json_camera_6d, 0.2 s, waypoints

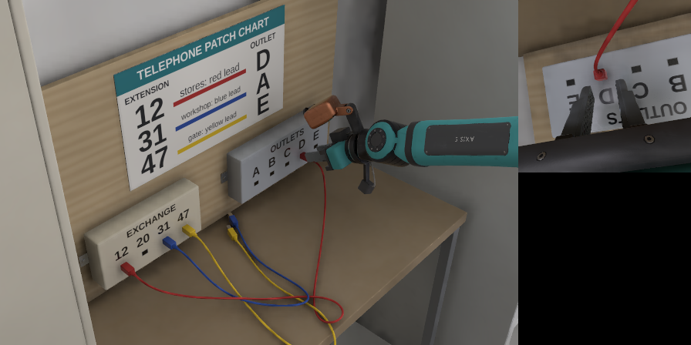R 128 -43 1504, -60 6 80, -71 42 -56, 28. Camera 955, 0 -81 -58
{"arm": {"position": [0.128, -0.043, 1.504], "rotation": [0.376, 0.903, 0.208, -0.710, 0.425, -0.562], "gripper": 0.028}}

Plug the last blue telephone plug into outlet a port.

{"arm": {"position": [0.068, -0.002, 1.447], "rotation": [0.166, 0.914, 0.369, -0.814, 0.338, -0.472], "gripper": 0.028}}
